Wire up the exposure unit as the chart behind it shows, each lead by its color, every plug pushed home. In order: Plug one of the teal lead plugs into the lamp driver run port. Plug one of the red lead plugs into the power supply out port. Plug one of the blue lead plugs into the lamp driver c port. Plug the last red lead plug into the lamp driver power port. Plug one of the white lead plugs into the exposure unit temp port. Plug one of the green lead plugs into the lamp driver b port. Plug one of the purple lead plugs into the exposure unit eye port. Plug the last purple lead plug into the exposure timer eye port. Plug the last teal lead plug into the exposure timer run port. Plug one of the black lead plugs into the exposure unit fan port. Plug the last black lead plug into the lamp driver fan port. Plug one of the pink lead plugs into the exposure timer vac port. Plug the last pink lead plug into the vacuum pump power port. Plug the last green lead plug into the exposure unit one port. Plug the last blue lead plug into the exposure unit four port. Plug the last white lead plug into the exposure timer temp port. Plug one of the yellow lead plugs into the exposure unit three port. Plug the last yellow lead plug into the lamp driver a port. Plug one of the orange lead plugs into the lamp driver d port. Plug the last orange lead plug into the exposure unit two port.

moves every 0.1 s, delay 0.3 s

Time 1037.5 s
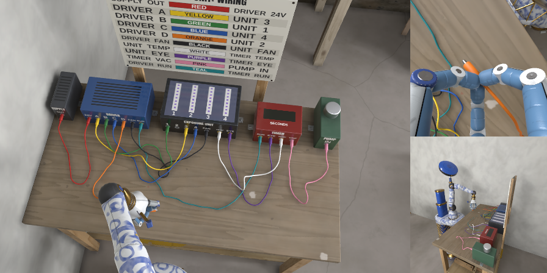C565 R461845337529595509408530474001t500493630i509504633m491504633e470760259

R530488519500482499500
R517489532501482498500
R506493540502482497500
R500496543503482497500
R497500545504482496500
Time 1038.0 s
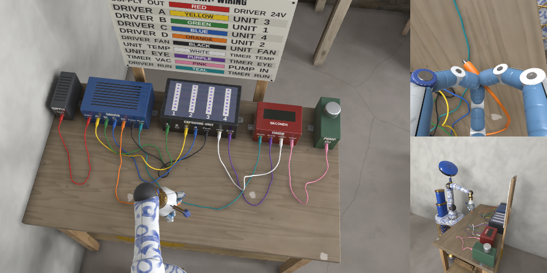C565 R480839344523596517422528444001t500493630i509504633m491504633e472760255

R496503545506482495500
R495505545508482494500
R495505545510482494500
R495508543512482495500
R496512542514482495500
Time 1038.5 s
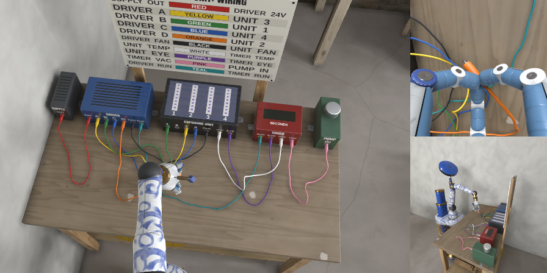C565 R479839369523592532448539424001t500493630i509504633m491504633e471761271

R497517541517482494500
R497520540518482495500
R497520537518483496500
R498520535517486497500
R498516529511491499500
